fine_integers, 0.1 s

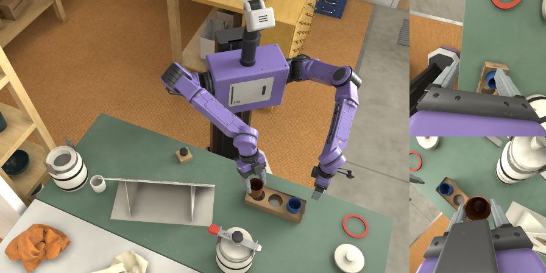R 584 -121 232, 40 13 -91, 32 -95 0, 56. L 597 149 124, 1 0 -100, 81 -59 1, 82. Base. Camera 1217 -452 1485, -57 13 -81, 22 97 0
58383,-12059,23227,-29610,-4874,-6596,5587,59716,14874,12401,27915,14278,92,8239,0,0,0

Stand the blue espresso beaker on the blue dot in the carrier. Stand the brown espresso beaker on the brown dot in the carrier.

55544,-9551,18528,-29759,-4367,-6625,4500,58436,20136,13098,27956,14302,41,8239,-2,0,5
